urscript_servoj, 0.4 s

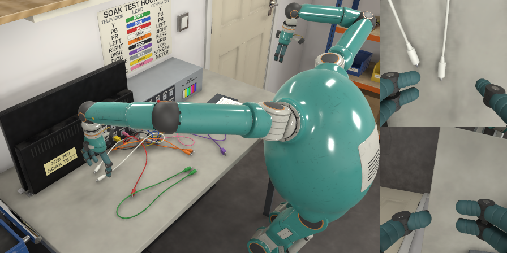R joints 104 118 -72 126 111 -88 -71, 344 -400 1052, 10 2 -99, -25 97 -1, 26, tips 0 -22 130, 12 21 131, -12 21 130. L joints 108 82 -112 61 119 -72 -7, 535 547 914, 2 -1 -100, -100 2 -2, 68, tips 0 49 146, 12 -34 136, -12 -37 139. Torso joints 442. Base. Camera -336 1112 1785, 51 -64 -57, -78 -63 1
servoj([1.8202, 2.0661, -1.2538, 2.1961, 1.9442, -1.5329, -1.2478]) # right
rq_move(202) # right
set_thumb([0.000, -0.022, 0.130]) # right
set_index([0.012, 0.021, 0.131]) # right
set_middle([-0.012, 0.021, 0.130]) # right
servoj([1.8869, 1.4397, -1.9528, 1.0641, 2.0732, -1.2570, -0.1297]) # left
rq_move(118) # left
set_thumb([0.000, 0.049, 0.146]) # left
set_index([0.012, -0.034, 0.136]) # left
set_middle([-0.012, -0.037, 0.139]) # left
set_torso([0.442])
set_base([0.000, 0.000, 0.0000])

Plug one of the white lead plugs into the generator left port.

servoj([1.8194, 2.0663, -1.2546, 2.1963, 1.9440, -1.5321, -1.2484]) # right
set_index([0.012, 0.021, 0.130]) # right
servoj([1.8383, 1.4190, -1.9427, 1.0680, 2.0744, -1.2115, -0.1622]) # left
rq_move(175) # left
set_thumb([0.000, 0.032, 0.131]) # left
set_index([0.012, -0.023, 0.131]) # left
set_middle([-0.012, -0.022, 0.131]) # left
set_base([0.000, 0.000, -0.0001])
